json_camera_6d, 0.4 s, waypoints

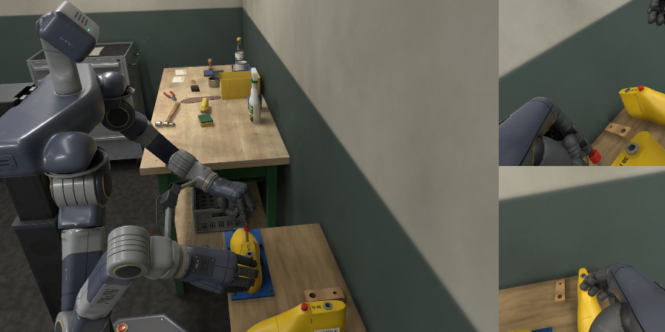R -40 199 791, 22 28 94, 96 13 -26, 81, tips 15 -2 124, 21 95 126, 4 95 125, -12 95 122, -27 93 108. L -10 150 1036, 45 87 18, -78 29 56, 0, tips 21 -44 80, 18 -48 125, 6 -44 74, -10 -40 66, -22 -39 60. Base. Camera 823, -2 -86 -51
{"right": {"position": [-0.040, 0.199, 0.791], "rotation": [0.198, -0.952, 0.235, 0.955, 0.134, -0.263], "gripper": 0.081, "thumb": [0.015, -0.002, 0.124], "index": [0.021, 0.095, 0.126], "middle": [0.004, 0.095, 0.125], "ring": [-0.012, 0.095, 0.122], "little": [-0.027, 0.093, 0.108]}, "left": {"position": [-0.010, 0.150, 1.036], "rotation": [-0.436, 0.397, -0.808, -0.778, 0.286, 0.560], "gripper": 0.000, "thumb": [0.021, -0.044, 0.080], "index": [0.018, -0.048, 0.125], "middle": [0.006, -0.044, 0.074], "ring": [-0.010, -0.040, 0.066], "little": [-0.022, -0.039, 0.060]}, "base": [0.000, 0.000, 0.000]}

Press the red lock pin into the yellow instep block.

{"right": {"position": [-0.040, 0.199, 0.791], "rotation": [0.193, -0.952, 0.236, 0.958, 0.131, -0.255], "gripper": 0.081, "thumb": [0.015, -0.002, 0.124], "index": [0.021, 0.095, 0.126], "middle": [0.004, 0.094, 0.125], "ring": [-0.012, 0.095, 0.122], "little": [-0.028, 0.095, 0.106]}, "left": {"position": [-0.009, 0.175, 1.051], "rotation": [-0.435, 0.397, -0.808, -0.778, 0.287, 0.559], "gripper": 0.000, "thumb": [0.022, -0.044, 0.081], "index": [0.018, -0.048, 0.125], "middle": [0.006, -0.044, 0.074], "ring": [-0.010, -0.040, 0.066], "little": [-0.022, -0.039, 0.059]}, "base": [0.000, 0.001, 0.001]}
